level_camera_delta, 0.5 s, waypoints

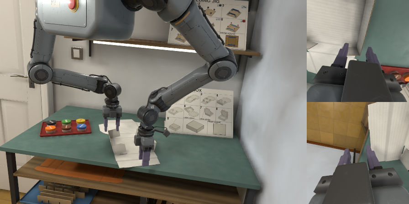R 3 545 902, 0 100 0, -29 0 96, 44. L -179 522 1156, 0 100 0, -96 0 -29, 50. Base. Camera 603, 2 30 96, 100 -8 0

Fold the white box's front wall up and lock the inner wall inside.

R490507499501500499500 L491535499500500500494 B500500500
